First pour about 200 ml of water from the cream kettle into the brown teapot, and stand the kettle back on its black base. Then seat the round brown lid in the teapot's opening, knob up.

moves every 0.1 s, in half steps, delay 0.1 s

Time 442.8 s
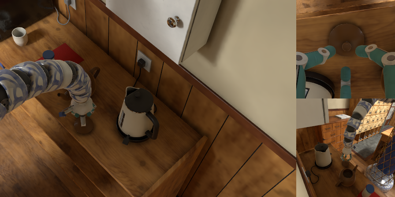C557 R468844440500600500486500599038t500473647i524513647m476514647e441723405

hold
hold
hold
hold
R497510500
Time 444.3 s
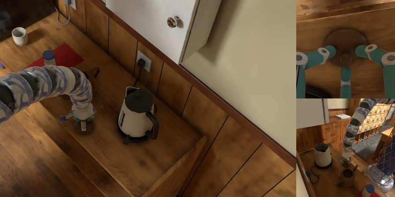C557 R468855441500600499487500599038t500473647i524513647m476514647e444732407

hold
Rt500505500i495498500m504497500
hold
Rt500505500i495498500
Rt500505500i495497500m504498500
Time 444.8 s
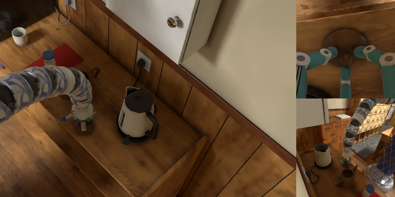C557 R468855441500600499487500599030t500478647i519512647m480511647e443732407

Rt500505500i496497500m504498500
Rt500505500i496497500m504498500
Rt500505500i495497500m505498500
Rt500505500i495497500m504498500
Rt500505500i497499500m504497500
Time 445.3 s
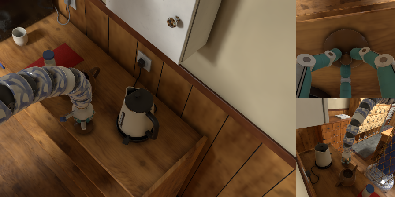C557 R468855441500600499487500599018t500484647i515508647m485509647e444732407

Rt500502499i497498499m502499499
Rt500505497i493496496m506496496
Rt500508496i489493494m510494494
Rt500506497i491494495m508495496
Rm508496496
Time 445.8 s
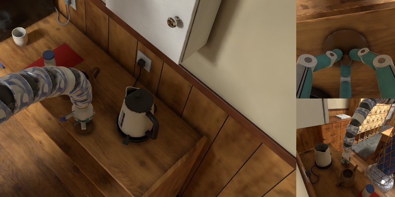C557 R468855441500600499487500599015t500485647i513508647m486508646e444732407

hold
Ri493495495
hold
hold
hold
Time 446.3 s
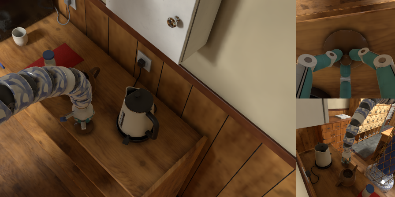C557 R468855441500600499487500599015t500485647i513508646m486508646e444732407

hold
R497498497
hold
hold
hold
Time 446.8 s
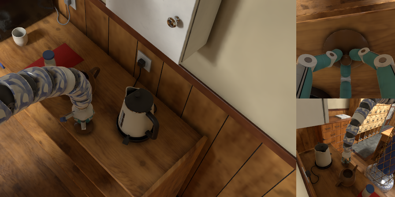C557 R468855440500600499487500599015t500485647i513508646m486508646e444732407

hold
hold
hold
hold
hold
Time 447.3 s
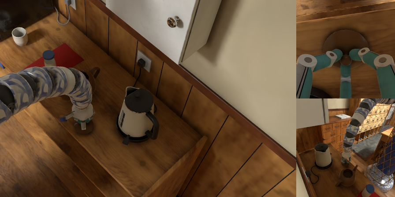C557 R468855440500600499487500599015t500485647i513508646m486508646e444732407

hold
R497498500
Rt500506497i493494497m508497497
hold
hold
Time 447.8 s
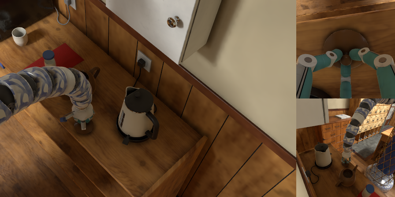C557 R468855440500600499487500599015t500485646i514508647m486509646e444732407

hold
hold
hold
hold
hold
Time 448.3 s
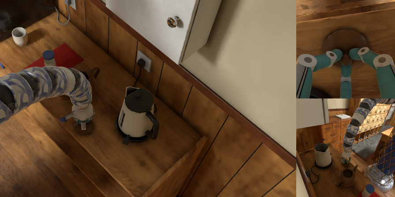C557 R468855440500600500487500599015t500485646i514507647m487509646e444732407

Ri491495496m506495496
hold
hold
hold
hold
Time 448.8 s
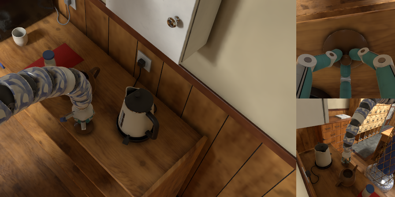C557 R468855440500600499487500599015t500485646i513508647m486508646e444732407

hold
hold
hold
hold
Ri493495496m508497497
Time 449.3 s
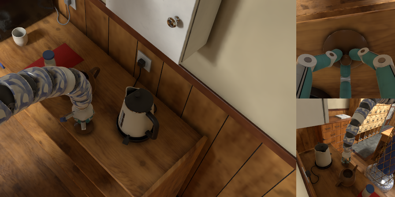C557 R468855440500600499487500599015t500485646i513508647m486508646e444732407

R497496500
R497486500501498499500
R497474500
R497460500
R499446501
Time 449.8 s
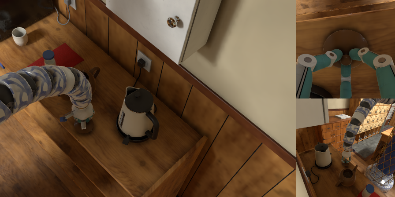C557 R468852440500600500486500599015t500485646i513508647m486509646e443729406

R502432509t500507497i491494495m508495496
R506420516t500508496i490494494m509495495
R513412526t500509496i489493494m510494495
R513412536
R520412549
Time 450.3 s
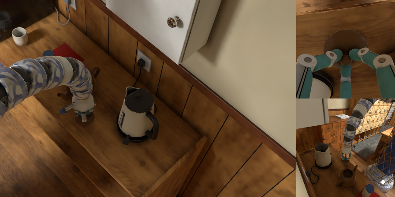C557 R470837444500600500486500599015t500486646i513508646m486508646e442719406

R521414556
R522420566
R520430573
R519438585
R515448586
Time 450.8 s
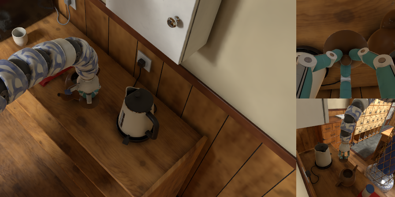C557 R475822458500600500486500599015t500486646i513508646m486508646e443712413

R511464581
R506476573
R501488558
R500490543
R496498522
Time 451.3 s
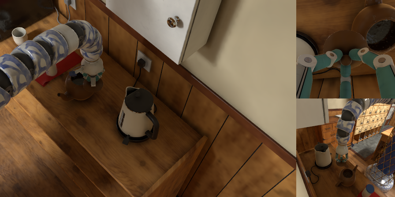C557 R476817472500600500486500599015t500486646i513508646m486508646e443716422

hold
hold
hold
hold
R497496503
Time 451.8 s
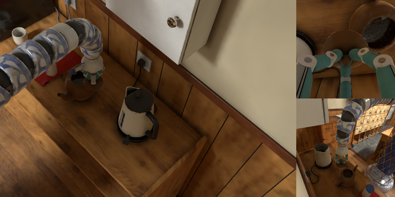C557 R477817473500600500486500599015t500486646i513508646m486508646e442717423

hold
hold
hold
R496496501
R488496505
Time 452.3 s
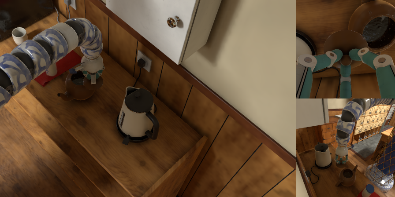C557 R477817473500600500486500599015t500486646i513508646m486508646e442717423

R481498512
R470500521
R460500530
R448502538
R442506543
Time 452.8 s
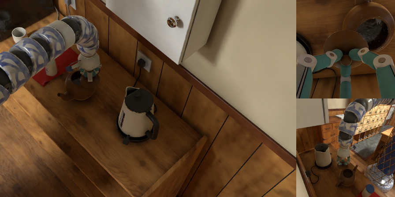C557 R471817478500600500486500599015t500486646i513508646m486508646e439718426

R444512542
R448516538
R460522530
R470524521
R481524512
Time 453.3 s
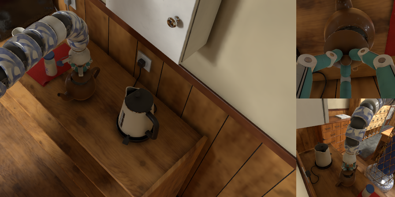C557 R462821485500600500486500599015t500486646i513508646m486508646e433721432

R488520505
R493514501
hold
hold
hold
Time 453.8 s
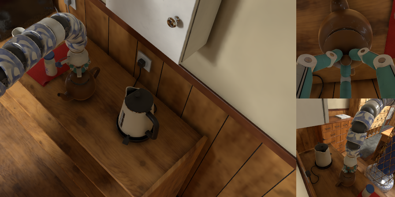C557 R461824486500600500486500599015t500486646i513508646m486508646e432724433

hold
R496502498
R496506498
R496510498
R496512498
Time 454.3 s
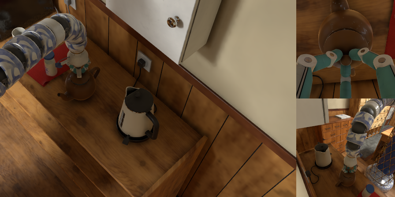C557 R461826486500600500486500599015t500486646i513508646m486508646e432724433

R497512497m511495495
R497510497
R497508500
R497506500
hold
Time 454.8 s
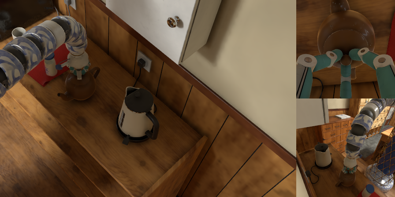C557 R461828485500600500486500599015t500486646i513508646m486508646e432727433

hold
hold
R496498501500502500500t500507497i491495496m509495496
R496498501499502501500t500503499i497498499m503498499
Rt500499500i501500500m499500500
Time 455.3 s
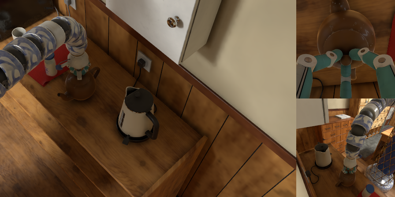C557 R461828486500600500486500599015t500485646i513508647m486509646e432727433

Rt500497500i503501500m497502500
Rt500495500i504502500m496503500
Rt500486500i511507500m489507500
Rt500488500i510506500m491505500
Rt500492500i507504500
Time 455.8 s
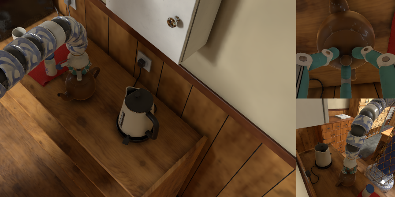C557 R461828486499600499487500599036t500473647i522513647m478514647e432727434

R497492500
R497486500
R497474500
R496464498
R493448495
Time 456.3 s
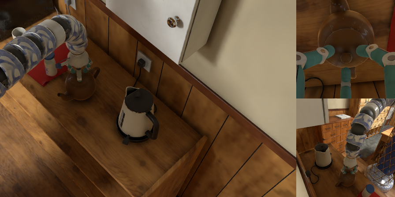C557 R461825486500600500487500599042t500471647i525514647m475515647e432724433

R491436492
R485426486
R480422483e499440469
R477430480
R476444479
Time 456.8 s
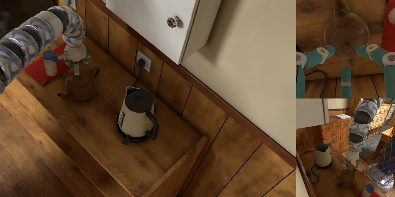C557 R458812483500600500487500599042t500471647i525514647m475515647e432712428

R482464486
hold
hold
hold
hold
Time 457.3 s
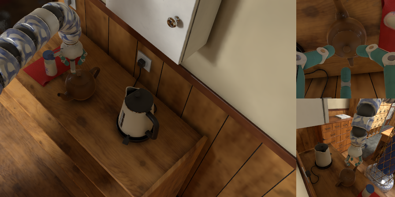C557 R456807481500600500487500599042t500471647i525514647m475515647e431709426

hold
hold
hold
hold
hold
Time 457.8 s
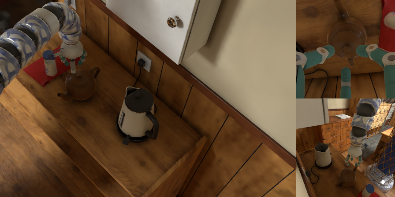C557 R456807481499600499487500599042t500471647i525514647m475515647e431709426

hold
hold
hold
hold
hold
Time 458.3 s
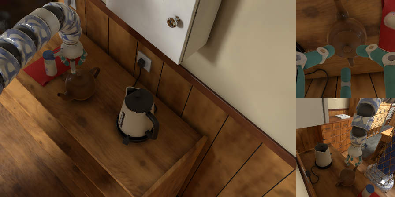C557 R456807481499600499487500599042t500471647i525514647m475515647e431709426

hold
hold
hold
hold
hold
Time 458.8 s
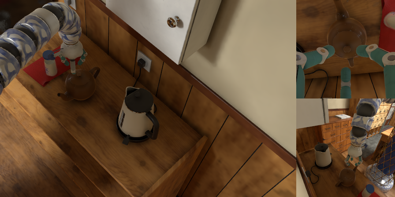C557 R456807481499600499487500599042t500471647i525514647m475515647e431709426

done
